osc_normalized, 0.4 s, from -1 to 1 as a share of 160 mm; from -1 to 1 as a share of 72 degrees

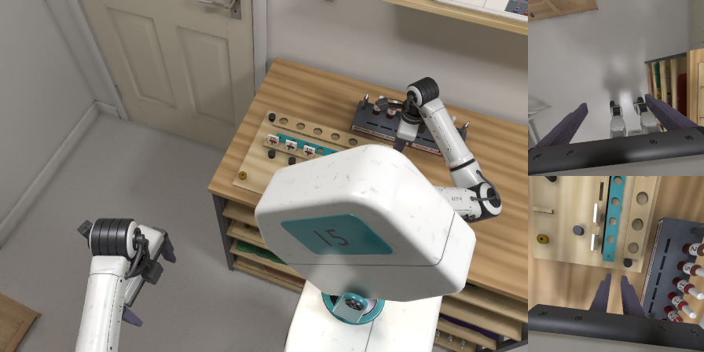R 35 -594 93, -1 -1 -100, 2 -100 1, 22. L 432 86 307, 0 0 -100, 0 -100 0, 128. Base. Camera 128 234 1172, 19 -47 -86, -93 -38 0

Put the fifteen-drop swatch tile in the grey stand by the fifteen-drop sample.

[0.352, 0.324, -0.030, 0.000, 0.000, 0.000, 0.66, 0.000, 0.000, 0.000, 0.000, 0.000, 0.000, -1.00, 0.000, 0.000, 0.000]
